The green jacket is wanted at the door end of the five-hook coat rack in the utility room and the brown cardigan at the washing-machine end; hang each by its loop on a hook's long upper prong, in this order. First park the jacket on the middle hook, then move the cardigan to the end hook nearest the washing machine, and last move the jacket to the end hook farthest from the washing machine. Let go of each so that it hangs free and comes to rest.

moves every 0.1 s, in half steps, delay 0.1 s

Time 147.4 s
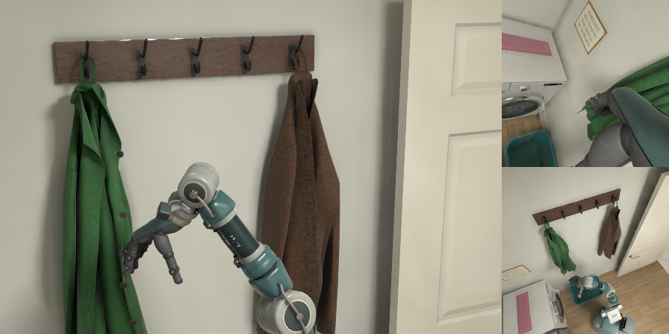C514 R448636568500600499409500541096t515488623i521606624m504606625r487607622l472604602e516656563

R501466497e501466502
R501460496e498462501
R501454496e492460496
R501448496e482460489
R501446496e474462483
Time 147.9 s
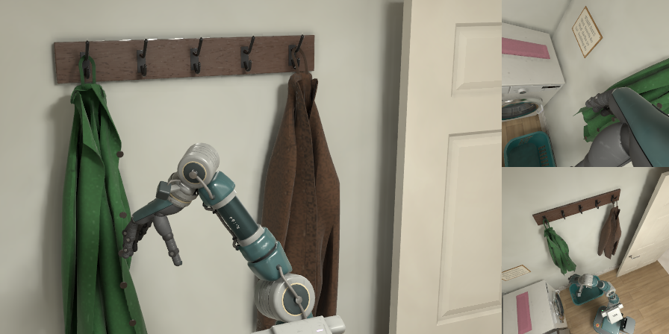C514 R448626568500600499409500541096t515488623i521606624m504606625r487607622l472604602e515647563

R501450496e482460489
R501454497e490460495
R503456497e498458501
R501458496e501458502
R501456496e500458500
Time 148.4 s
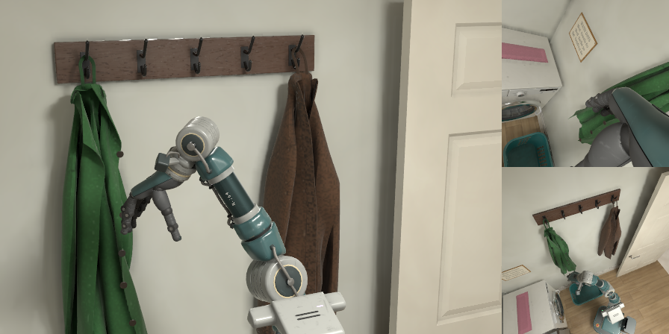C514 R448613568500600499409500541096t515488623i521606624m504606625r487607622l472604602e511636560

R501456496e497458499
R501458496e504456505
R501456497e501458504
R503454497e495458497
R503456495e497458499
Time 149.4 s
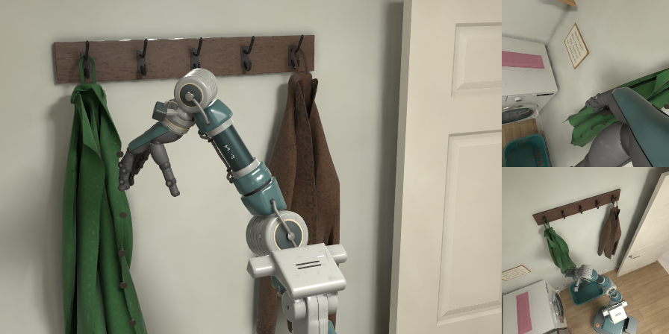C514 R448590568500600499409500541096t515488623i521606624m504606625r487607622l472604602e511613560

R501456496e498458501
R503456497e498458501
R503458495e501458502
R503458495e506458505
R501456496e497458499
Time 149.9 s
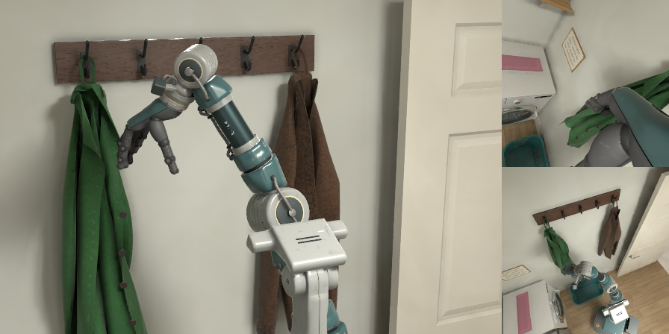C514 R448579568500600499409500541096t515488623i521606624m504606625r487607622l472604602e512602561

R501456496e501456502
R501456496e501456504
R503456497e501456502
R503456497e495460497
R503458495e503458501
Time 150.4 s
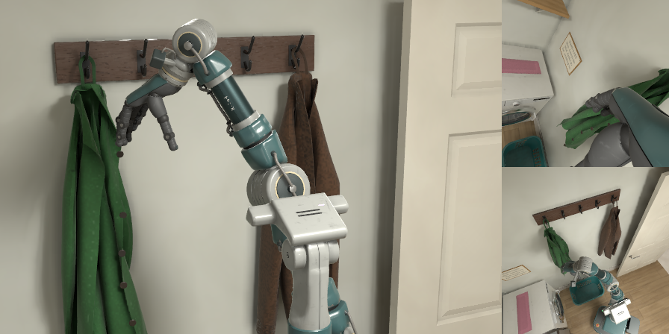C514 R448567568500600499409500541096t515488623i521606624m504606625r487607622l472604602e512590561

R500456494e495460497
R501456496e498458501
R501456496e498458501
R503456497e501458502
R503458495e501458504
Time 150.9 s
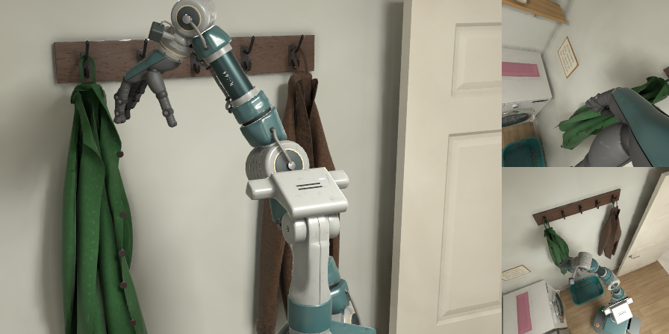C514 R448556568500600499409500541096t515488623i521606624m504606625r487607622l472604602e512579561

R503458495e501458502
R501458496e501458502
R501456496e498458501
R503458495e506456506
R503462495e519454513
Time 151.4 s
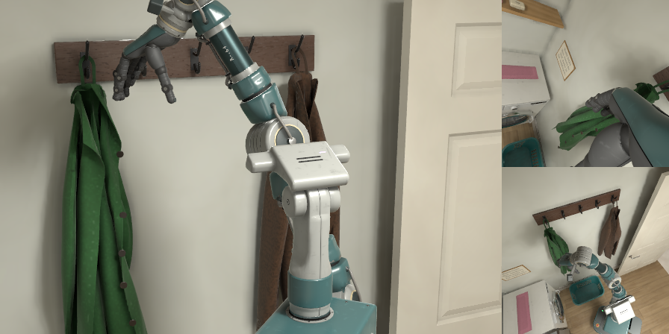C514 R448545568500600499409500541096t515488623i521606624m504606625r487607622l472604602e512568561

R503470495e533452523
R503476497e522464516
R503482497e506480506
R500490494e496492499
hold
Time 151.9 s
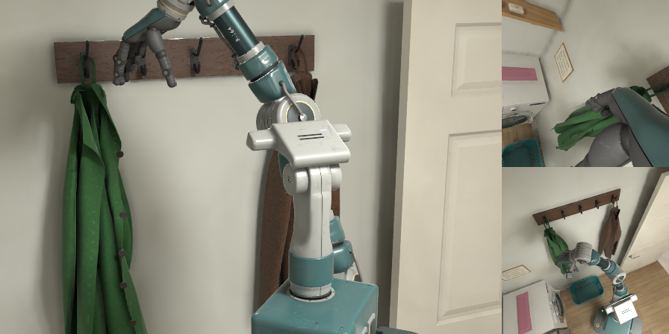C514 R449538569500600499409500541096t515488623i521606624m504606625r487607622l472604602e517558564

R500498494
hold
hold
hold
R503496495e501498502
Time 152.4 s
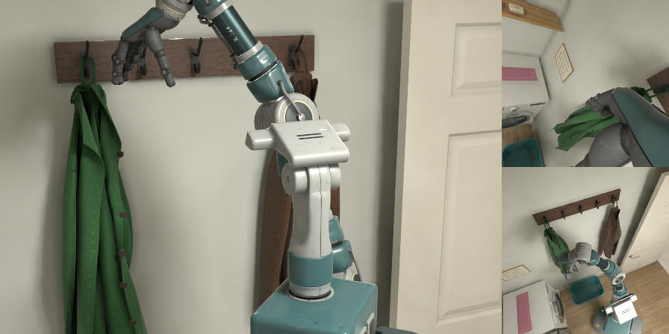C514 R448538568500600499409500541096t515488623i521606624m504606625r487607622l472604602e516558564

R503488495e501488502
R501480496e501480502
R503478495e501480502
R503488495
hold
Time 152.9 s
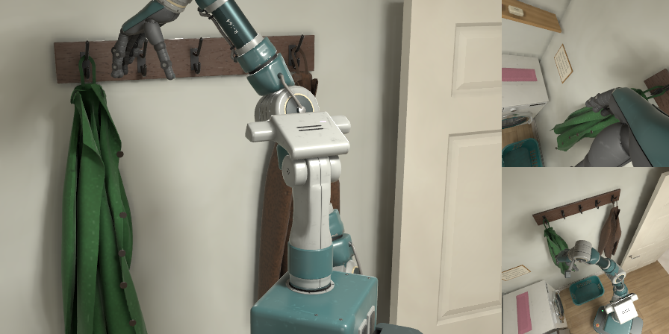C514 R448535568500600499409500541096t515488623i521606624m504606625r487607622l472604602e516554564

hold
hold
hold
R499502503499504503500
R498506513496508508500
R497510524495512512500e541500550
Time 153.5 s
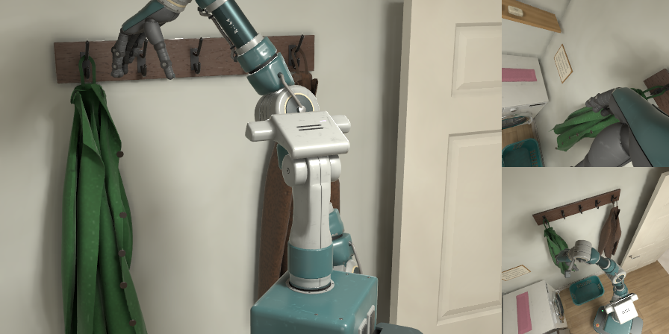C514 R448535569499600499409500542096t515488623i521606624m504606625r487607622l472604602e517554564

R498514534493514517500e543506564
R494518542490518520500e542514573
R492522547488522523500e539522578
R490524547489524524500e533526580
R488524548489526524500e528532577
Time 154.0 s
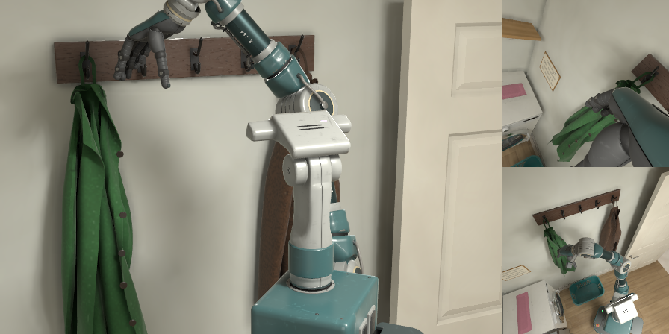C514 R446539579483598493417490555096t515488623i521606624m504606625r487607622l472604602e528556581

R488522550489526524500e522536575
R491524551489524526500e517540574
R491524551489524526500e513546569
R491524551487526525500e508546565
R490524549487526525500e502548560
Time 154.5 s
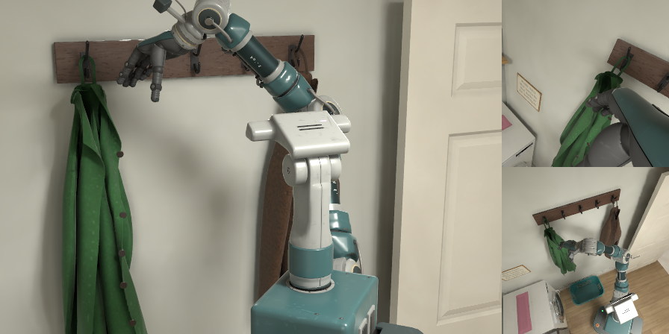C514 R442544592461591490434480572096t515488623i521606624m504606625r487607622l472604602e533566600

R490526549489524524500e501550556
R488526550489524524500e507546548
R488524550489524524500e507542542
R490524549489526524500e506542540
R490524549487526525500e507540536
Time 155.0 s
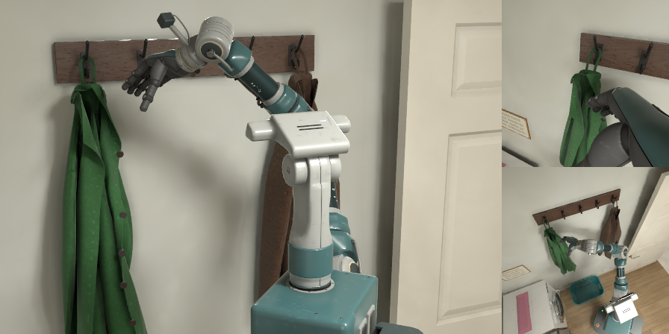C514 R438551609437577492460476589096t515488623i521606624m504606625r487607622l472604602e535578613

R490526549487524525500
R488526550489524524500
R488526548489526524500
R488524548489526524500
R487524550487526525500
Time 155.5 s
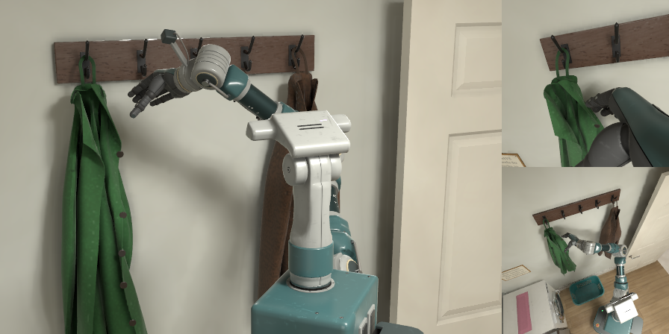C514 R434557624420560501487480597096t515488623i521606624m504606625r487607622l472604602e537587621

R483522552489524524500
R472516557490520520500
R462506558493516517500
R457494551497510509500
R460488540
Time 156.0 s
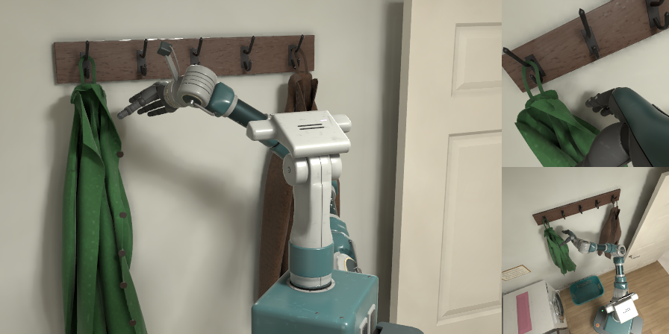C514 R427561640411543513510490599096t515488623i521606624m504606625r487607622l472604602e534591624

R470486526
R482490516
R494492506
hold
hold
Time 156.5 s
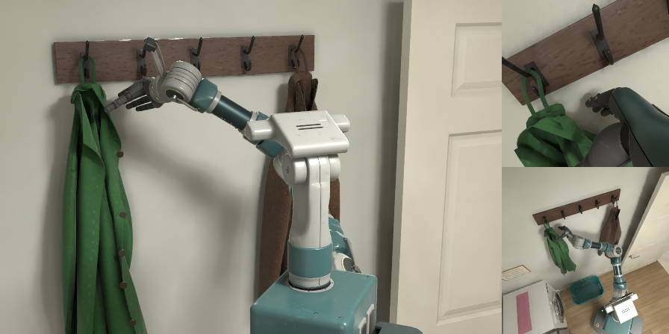C514 R419559648411542514511491599096t515488623i521606624m504606625r487607622l472604602e527590622

hold
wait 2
R502498493
R501498491
R501496491
hold
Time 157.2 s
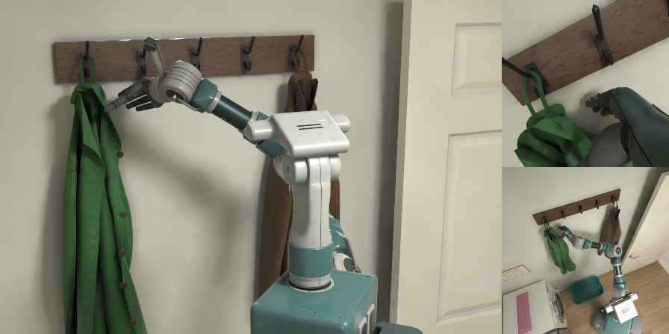C514 R419559648411542514511491599096t515488623i521606624m504606625r487607622l472604602e527590622

hold
R501500496
R489500499501500504500t500505501i500495501m500495500r500495500l500497502e497498497
R476500503502500506500
R460498506500500508500t500504501i500495501m500495500r500495500l500497502
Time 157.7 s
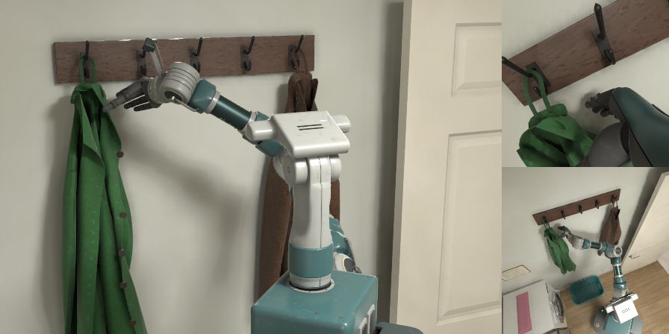C514 R417559648410541515512490599096t515491624i521602625m504603625r488603622l472603603e527590622

R448498508500500508500t500506500i500495500m500495500r500495500l500496502
R445498507502500508500t500506500i500495500m500495500r500495500
R449500505t500505500i500496500m500495500r500495500l500497501
R463498503t500505500i500496500m500495500r500495500
R475496500t500505500i500495500m500495500r500495500
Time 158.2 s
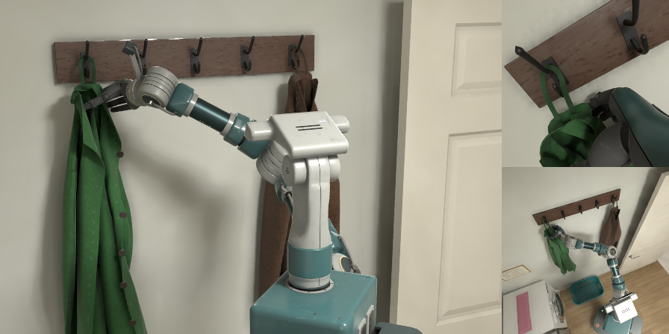C514 R404559651408536515512490599081t515499624i521595626m504596625r488596622l472597606e518589619

R489496497t500505500i500496500m500495500r500495500l501496502
Rt500505500i500496500m500495500r500495500l501491503
Rt500505500i500496500m500495500r500495500l500487503
Rt500505500i500496500m500495500r500495500
Rt500505500i500496500m500495500r500495500l500494500
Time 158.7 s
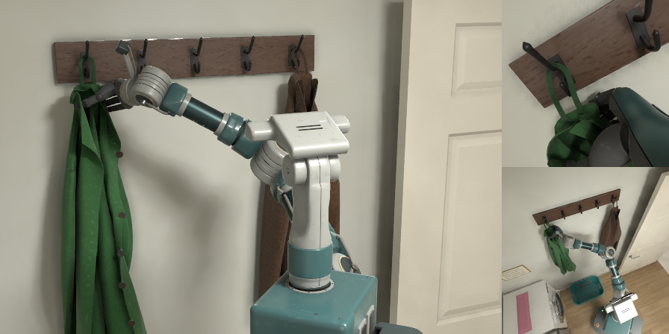C514 R401559651408536515512490599066t515507624i521587625m504587625r488587622l472585609e514588617

Rt500505500i500495500m500495500r500495500l500495500
Rt500499500i500495500m500495500r500495500l500495500
Rt500499500i500495500m500499500r499500500l500494500
Ri500495500m500501500r500501500l500495500
Ri500495500l500495500
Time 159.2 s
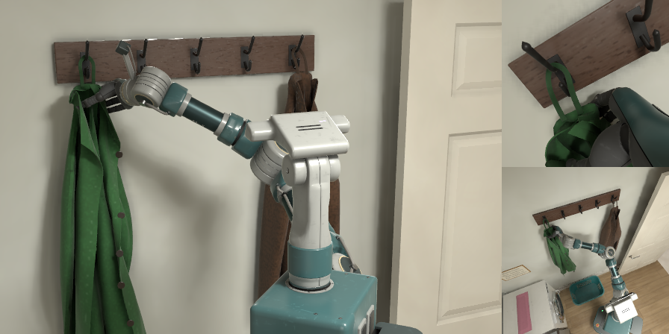C514 R401559651408536515512490599059t515508624i521580625m504582625r487583622l472576609e514588617

Ri500495500l500499500
Ri500495500
Ri500495500
Ri500495500
Rt501510500i500496499m500498500r500499500
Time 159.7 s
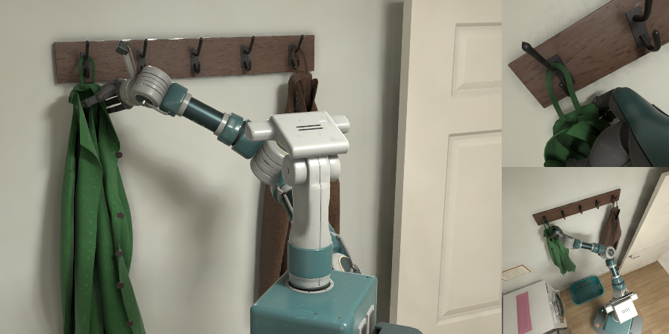C514 R401559651408536515512490599055t515508624i521572626m504584625r488584622l472575609e514588617

Rt501522498i500491498m500494499r500497500l500499500
Rt502532494i500486496m500491498r500496500
Rt501528494i500486496r500496500
Rt500527493i499480495m500487498r500495499l500498500
Rt498524494i499478494m500486498r500495499
